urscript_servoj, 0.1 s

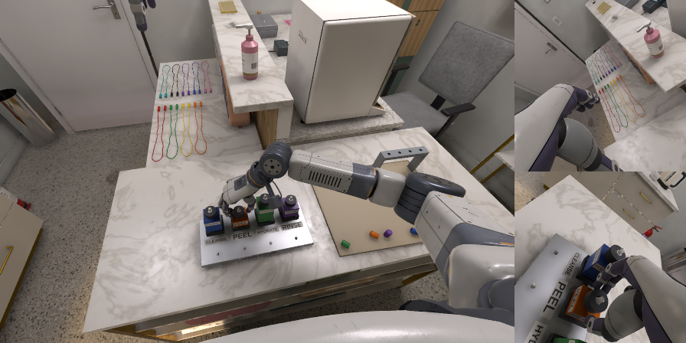R joints 49 34 -70 100 74 -58 -31, 467 -32 90, 0 -1 -100, 8 100 -1, 38, tips 15 20 124, 24 73 126, 7 73 125, -10 40 66, -22 39 59. L joints 106 20 -65 78 66 -102 51, 620 80 560, 0 0 -100, -100 0 0, 96, tips 15 12 123, 21 -106 124, 4 -106 125, -13 -107 122, -28 -104 102. Torso joints 801. Base. Camera 125 -16 688, 62 -13 -77, -20 -98 0
servoj([0.8554, 0.5997, -1.2202, 1.7418, 1.2947, -1.0136, -0.5416]) # right
rq_move(153) # right
set_thumb([0.015, 0.020, 0.124]) # right
set_index([0.024, 0.073, 0.126]) # right
set_middle([0.007, 0.073, 0.125]) # right
set_ring([-0.010, 0.040, 0.066]) # right
set_little([-0.022, 0.039, 0.059]) # right
servoj([1.8475, 0.3572, -1.1280, 1.3625, 1.1601, -1.7821, 0.8837]) # left
rq_move(0) # left
set_thumb([0.015, 0.012, 0.123]) # left
set_index([0.021, -0.106, 0.124]) # left
set_middle([0.004, -0.106, 0.125]) # left
set_ring([-0.013, -0.107, 0.122]) # left
set_little([-0.028, -0.104, 0.102]) # left
set_torso([0.801])
set_base([0.000, 0.000, 0.0000])

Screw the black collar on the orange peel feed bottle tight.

servoj([0.9374, 0.4996, -1.2444, 1.5420, 1.5938, -1.2237, -1.1177]) # right
set_thumb([0.015, 0.019, 0.124]) # right
set_middle([0.007, 0.074, 0.125]) # right
set_ring([-0.010, 0.040, 0.065]) # right
set_little([-0.021, 0.039, 0.060]) # right
servoj([1.8472, 0.3581, -1.1275, 1.3623, 1.1607, -1.7818, 0.8831]) # left
set_base([0.000, 0.000, 0.0002])
